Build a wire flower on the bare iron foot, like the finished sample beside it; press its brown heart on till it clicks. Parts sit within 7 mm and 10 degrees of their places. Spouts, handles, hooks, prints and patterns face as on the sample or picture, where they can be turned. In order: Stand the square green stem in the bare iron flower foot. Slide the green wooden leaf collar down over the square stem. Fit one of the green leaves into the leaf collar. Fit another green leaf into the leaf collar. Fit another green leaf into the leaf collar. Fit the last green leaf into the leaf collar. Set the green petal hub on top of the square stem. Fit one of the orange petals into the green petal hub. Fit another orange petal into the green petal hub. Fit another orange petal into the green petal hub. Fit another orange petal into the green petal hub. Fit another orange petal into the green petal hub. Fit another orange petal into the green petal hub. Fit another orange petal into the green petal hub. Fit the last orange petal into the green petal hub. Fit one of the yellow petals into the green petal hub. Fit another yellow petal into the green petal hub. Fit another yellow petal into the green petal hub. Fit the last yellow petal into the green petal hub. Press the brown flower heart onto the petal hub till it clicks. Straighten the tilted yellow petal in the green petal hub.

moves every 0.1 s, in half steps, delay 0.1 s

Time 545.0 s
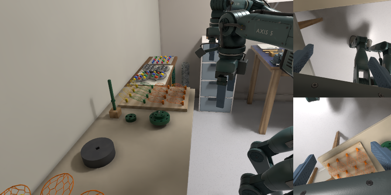C528 R572561461500600499443499418110e629518509 L554572380500600499556500583110e584522312

hold
R501506502494502500500
R500514506485508498500
R500528515467516495500
R500540523450524492500
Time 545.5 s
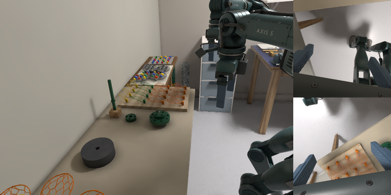C528 R572564462501599487439490422110e630522514 L554572380501600499556500583110e584522312

R500552529437534492500
R501554531431540491500
R502552535429546492500
R505546538429550492500
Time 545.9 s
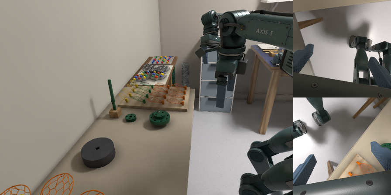C528 R572574469496581442419463454110e641543531 L554572380501600500556500583110e584523312

R508542539431554491500e599598558
R509536543433556493500e605588546
R510530547436560494500e615580535
R511524551439564493500
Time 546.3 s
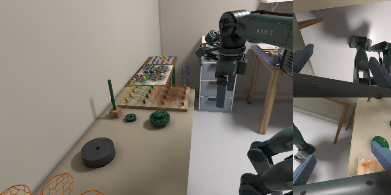C528 R574582479469546417410459511110e663563541 L554572380501600500556500583110e584523312

R511514553442566494500
R513506552446568493500
R513496552448570493500
R513484550450572492500
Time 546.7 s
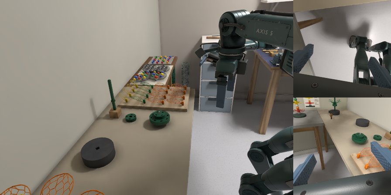C528 R577584490430516430428480567110e688572542 L554572380501600499556500583110e584522312

R509476545452570487500
R504472541453570483500
R499476538455568476500e517440514
R496490537459562468500e490438515
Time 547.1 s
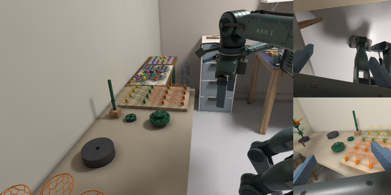C528 R578579499405509469471515594110e699566543 L554572380500600499556500583110e584522312

R496514537462558457500e473446514
R499536534465552444500
R505554532468546434500
R512560528472540427500
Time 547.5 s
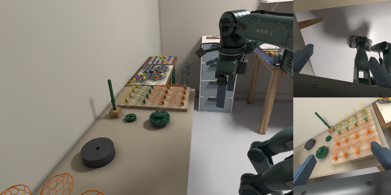C528 R578585506409542500519541589110e691555546 L554572380500600499556500583110e584522312

R524556526477538421500
R537542525481536420500
R549520523481534420500
R556492521481536420500
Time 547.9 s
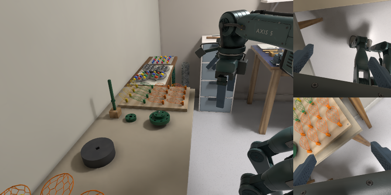C528 R586594511448585510563530572110e678543545 L554572380500600499556500583110e584523312

R559464516480536425500
R555442511479532437500
R543436506482526453500
R528452502489520470500e484462488
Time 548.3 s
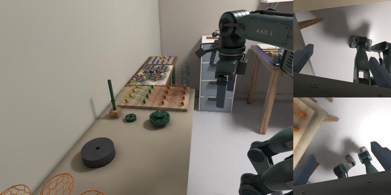C528 R597583514493600503585505552110e669534542 L554572380500600499556500583110e584523312

R514472498493512483500
hold
hold
hold
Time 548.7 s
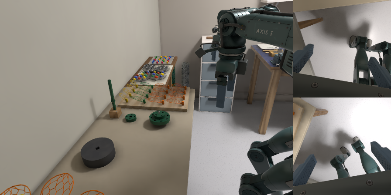C528 R599580513500600500588500547110e668531541 L554572380501600499556500583110e584523312

hold
L506492513
L513482530
R501500502 L526480561
L540482592
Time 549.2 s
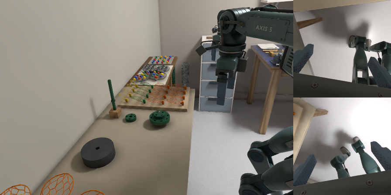C528 R599580513500600500588500547110e668531541 L556569384500600499556500583110e583515317

L547484603
L547486597502502499500
L538488572
L524490547e493476540
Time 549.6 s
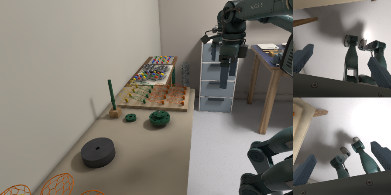C528 R599580514500600500588500547110e668531541 L565566404500600499557501582110e581497334

L511494524e492496515
hold
hold
L500500500
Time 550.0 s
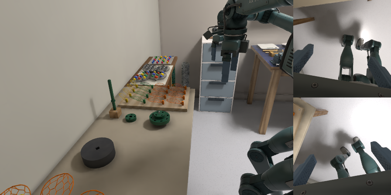C528 R599580513500600500588500547110e668531541 L567565408500600500556500583110e580497336

hold
R500490500e500490500 L500492500e500490500
R500476500e500474500 L500476500e499474498
R500458500e500460500 L500458500e499460498
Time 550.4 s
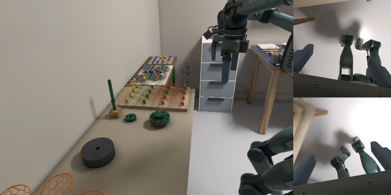C528 R599579514500600500588500547110e668530541 L567564408500600500556500583110e580496336

R500448500e500454500 L500448500e501454498
R500446500e499452498 L500446500e504454499
R500454500e500456500 L500454500e502458499
R500460500e500458500 L500458500e502458499
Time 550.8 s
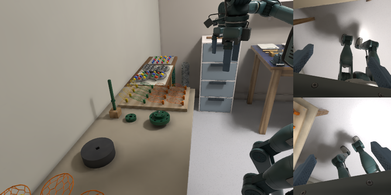C528 R599569514500600500588500547110e668521541 L567554408500600500556500583110e580487336

R500462500e500460500 L500460500e500460500
R500464500e500462500 L500464500e499460498
R500476500e501468502 L500478500e496466499
hold
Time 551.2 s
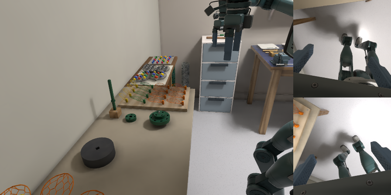C528 R599559514500600500588500547110e668510541 L567544408500600500556500583110e580477336

hold
R500502500
L500498500
hold
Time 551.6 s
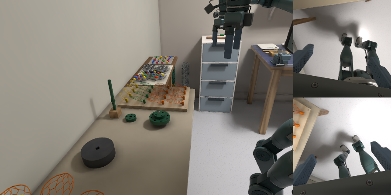C528 R599559514500600500588500547110e668510541 L567544408500600500556500583110e580476336

B501501502
B505503508
B510506519
B516510530
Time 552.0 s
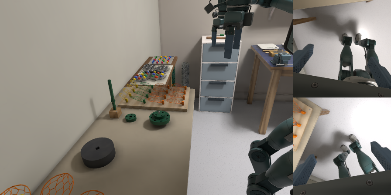C528 R594559512500600500587500550110e662510541 L565544406500600500554500584110e580476334

B522513540
B527517549
B532520558
B536523566
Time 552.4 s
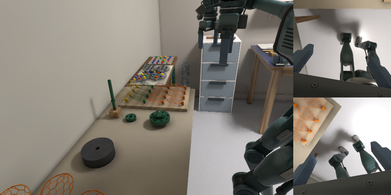C528 R573559504500600500580500559110e642510541 L556544395500600500544500590110e579476327

B538525571
B540526575
B542528579
B543529581
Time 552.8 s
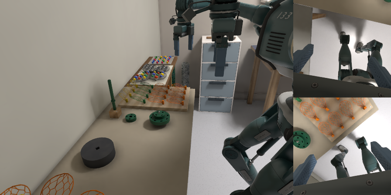C528 R536559481500600500566500575110e597510533 L543544372500600500524500597110e580476311

B543529581
B543529581
B542528578
B539526573
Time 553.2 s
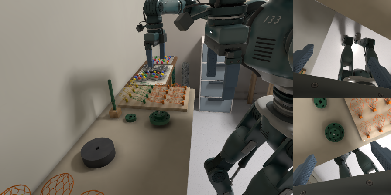C528 R498559443500600500544500590110e537510506 L534544339500600500497500600110e587476288

B536524569
B533521562
B530519555
B525516547
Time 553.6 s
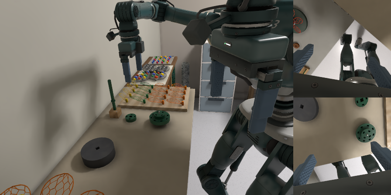C528 R480559414500600500528500596110e512510486 L533544318500600500481500598110e593476278

B519512537
B514508526
B509505515
hold
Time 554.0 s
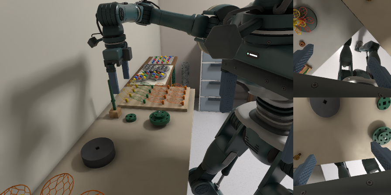C528 R471559395500600500518500598110e493510467 L534544305500600500470500596110e599476270

hold
hold
hold
hold
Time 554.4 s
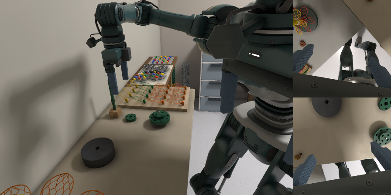C528 R472559396500600500518500598110e493510467 L534544306500600500471500596110e599476270

hold
hold
R495492512500504500460
R488484529500512500460
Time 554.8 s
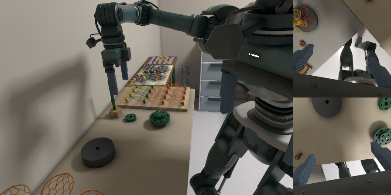C528 R471559396500600500518500598110e493510467 L534544305500600500470500596110e599476270

R476486559500532500461
R464494590500552500500
R457502609500570500500e539510568
R456506613500580500500
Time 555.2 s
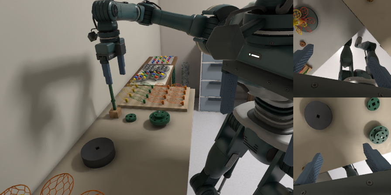C528 R465557410500600500544500590077e496511475 L534544305500600500470500596110e599476270

R458508606501584502500
R461512601502584501500
R461516601502584499500
R462522603500582500500e532514537
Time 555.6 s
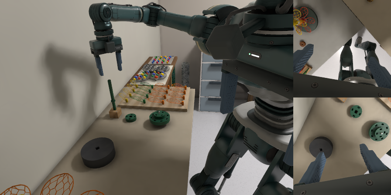C528 R456560435500600500592500540069e506516489 L534544305500600500470500596110e599476270

R460530606500582500500e528514531
R458536606501578502500e524516526
R463542594502564501500
R472542573502546501500
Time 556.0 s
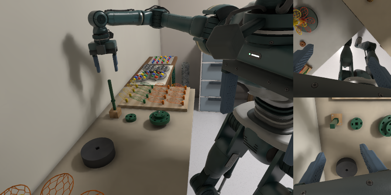C528 R448566455500600499600500490069e510518494 L534544305500600500470500596110e599476270

R483542541500524500500
R494538516
R501522502
R499508498
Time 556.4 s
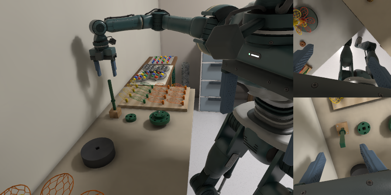C528 R445575463500600500597500475069e512522496 L534544305500600500470500596110e599476270

hold
hold
R502514501500502500460
R506530505500504500460
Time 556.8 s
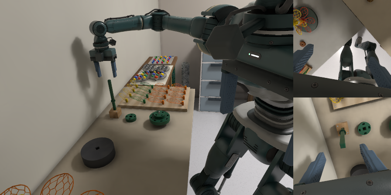C528 R445576462500600500597500475066e512522496 L534544305500600500470500596110e599476270

R506536505500504500460
R503532503500502500467
R501528502
R502526501
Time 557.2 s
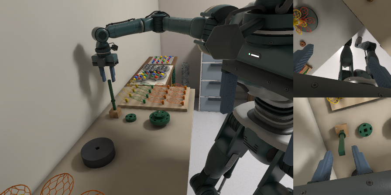C528 R446583463500600500596500473030e513524496 L534544305500600500470500596110e599476270

R501524502
R501522502
R500512500
hold
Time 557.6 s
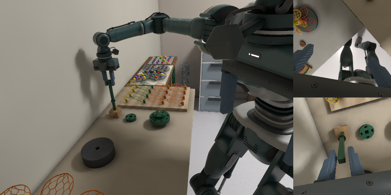C528 R446587463500600500596500473024e513525497 L534544305500600500470500596110e599476270

hold
R500500500498500501485
hold
hold
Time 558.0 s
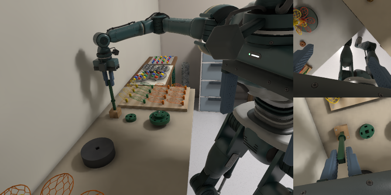C528 R446587463500600499596500473012e513525497 L534544305500600500470500596110e599476270

hold
hold
R500500500499500498497
hold
hold
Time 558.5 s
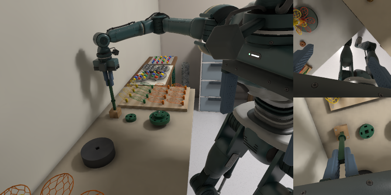C528 R446587463500600499596499473011e513525497 L534544305500600500470500596110e599476270

hold
R500480500
R500458500500500500500
R499444496e499482498
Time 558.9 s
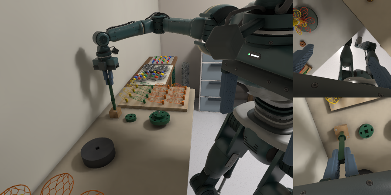C528 R446584463501600499596499473011e513525497 L534544305500600500470500596110e599476270

R499442488500502500500e496480495
R496454457502510499500e482480482
R494470423502516499500e465482467
R491480392500524500500e452480452
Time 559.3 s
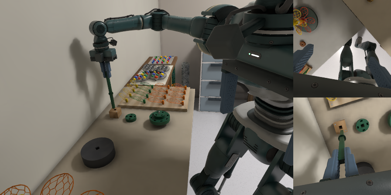C528 R446574457501600500595499468011e511521495 L534544305500600500470500596110e598476270

R490486380500532500500e449478442
R488488374500538500500
R486492375501540502500
R486496375499540502500
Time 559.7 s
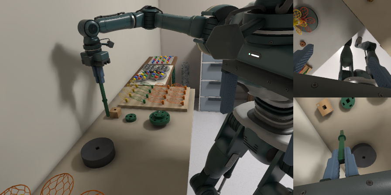C528 R443570429501600501583500444011e498516479 L534544305500600500470500596110e599476270

R483498374498540501500e452488408
R483502374498538501500e456488400
R485504377500534500500e463494396
R487504393500528500500e475500409
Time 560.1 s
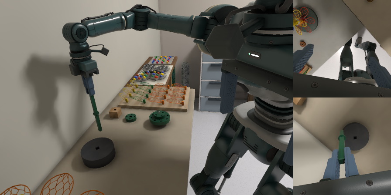C528 R439570402501600500564500423011e488514458 L534544305500600500470500596110e598476270

R490506415498520501500e482504424
R491514448499510502500
R496522478
R498518494
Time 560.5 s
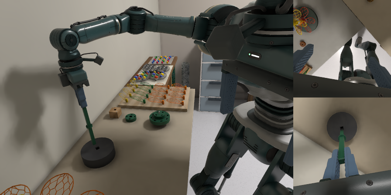C528 R437573390500600500556500417011e486516446 L534544305500600500470500596110e599476270

hold
hold
hold
R501500502500502500500
hold
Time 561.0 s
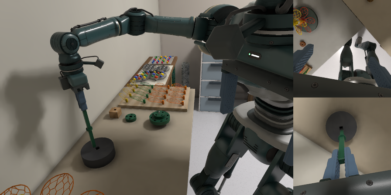C528 R437574390500600500557500418011e486516446 L534544305500600500470500596110e599476270

R503502503
R506506505
R506508505500502500500
R506508505
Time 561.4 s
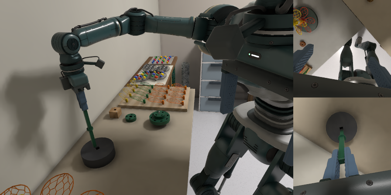C528 R438575390500600500556500417011e486516447 L534544305500600500470500596110e599476270

R506508505
R506510505
R503510503500502500500
R502510501
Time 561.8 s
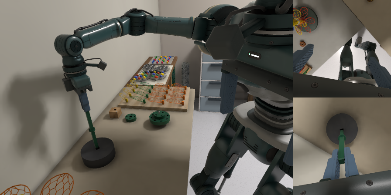C528 R439577391500600500555500416011e486517449 L534544305500600500470500596110e599476270

R500512500
R500512500
R500510500
R500510500
